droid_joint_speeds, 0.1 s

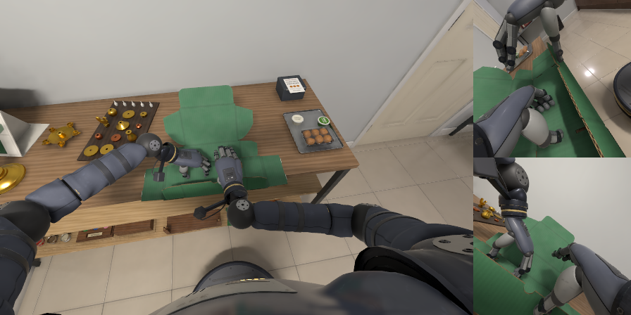R joints 25 26 -76 114 -43 -75 82, 474 -21 900, 61 5 -79, 79 6 61, 96, tips 15 -16 122, 21 101 126, 4 106 125, -13 107 122, -28 104 102. L joints 51 32 -74 80 89 -53 -54, 509 75 817, 0 -1 -100, -6 100 -1, 51, tips 13 -14 124, 21 -81 125, 4 -80 125, -12 -81 122, -28 -83 109. Torso joints 760. Base. Head -10 55. Camera 116 -13 1461, 57 -10 -82, -17 -98 0

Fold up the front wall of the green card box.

[0.07, -0.02, 0.05, -0.07, 0.15, 0.05, -0.07, 0.09, -0.001, 0.012, 0.011, 0.000, 0.000, 0.000, 0.000, 0.000, 0.000, 0.000, 0.000, 0.000, 0.000, 0.000, 0.000, 0.00, 0.02, -0.01, 0.04, -0.02, 0.01, 0.03, 0.62, 0.000, 0.000, 0.000, 0.000, 0.000, 0.000, 0.000, 0.000, 0.000, 0.000, 0.000, 0.000, 0.000, 0.000, 0.000, -0.002, 0.000, 0.000, 0.00, 0.00, 0.00]
